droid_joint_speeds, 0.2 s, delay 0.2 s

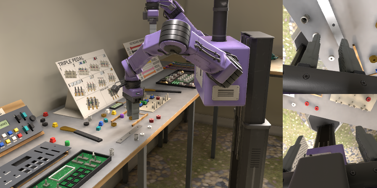R joints 141 44 86 110 87 134 -158, 341 -131 383, -1 0 -100, 0 -100 0, 94. L joints 131 35 46 120 -47 -71 -65, 425 136 89, 0 0 -100, 50 -87 0, 36. Torso joints 689. Base. Camera 360 1477 597, 2 -96 -30, -100 -2 0

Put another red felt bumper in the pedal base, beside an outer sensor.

[-0.04, -0.03, -0.05, -0.06, -0.03, -0.02, -0.05, 0.00, -0.07, -0.03, 0.01, -0.10, 0.02, -0.01, -0.06, 0.61, 0.000, -0.231, 0.000, -0.01]
